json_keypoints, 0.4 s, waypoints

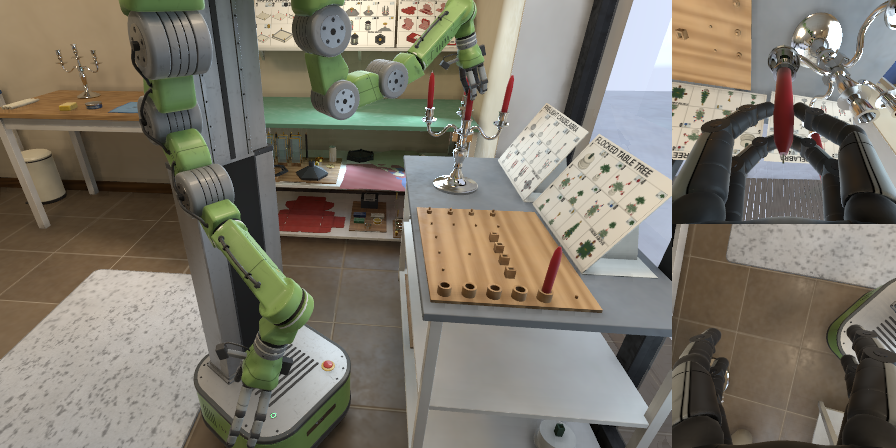R 340 -328 678, -20 -34 -92, -75 66 -8, 126, tips 18 -74 147, 18 74 147, -18 74 147, -18 -74 147. L 280 712 1105, 22 28 -93, -71 71 4, 17, tips 19 16 146, 18 -17 147, -18 -6 143, -18 7 143. Base. Camera 816 -596 1379, -57 66 -49, 76 65 -1
{"right": {"points": [364.6, -286.8, 788.0, 395.2, -375.8, 683.7, 285.4, -280.0, 672.2], "thumb": [18.4, -73.9, 146.7], "index": [18.4, 73.8, 146.7], "middle": [-18.4, 73.7, 146.7], "ring": [-18.4, -73.7, 146.7]}, "left": {"points": [253.3, 678.6, 1217.4, 267.0, 725.1, 1106.2, 292.9, 699.3, 1104.6], "thumb": [18.6, 15.6, 146.5], "index": [18.4, -17.0, 146.6], "middle": [-18.4, -6.3, 143.4], "ring": [-18.4, 7.4, 143.4]}, "base": [0.0, 0.0, 0.000]}

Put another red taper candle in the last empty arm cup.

{"right": {"thumb": [18.4, -73.8, 146.7], "index": [18.4, 73.6, 146.7], "middle": [-18.4, 73.6, 146.7], "ring": [-18.4, -73.6, 146.7]}, "left": {"points": [253.0, 678.6, 1217.0, 263.3, 728.6, 1105.9, 296.1, 695.8, 1103.9], "thumb": [18.6, 22.5, 146.6], "index": [18.4, -23.2, 146.7], "middle": [-18.4, -16.3, 144.4], "ring": [-18.4, 16.4, 144.4]}, "base": [0.0, -0.1, 0.000]}
